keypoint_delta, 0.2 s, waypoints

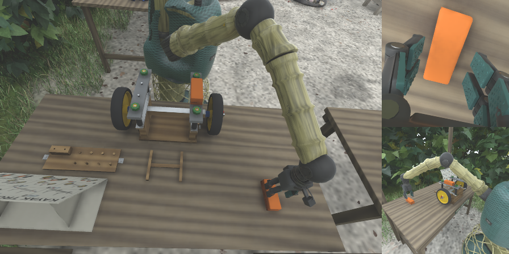R 391 683 199, 0 100 0, -100 0 1, 62. Base. Camera 768, 6 82 57, 100 -8 0

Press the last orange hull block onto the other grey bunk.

R500504500
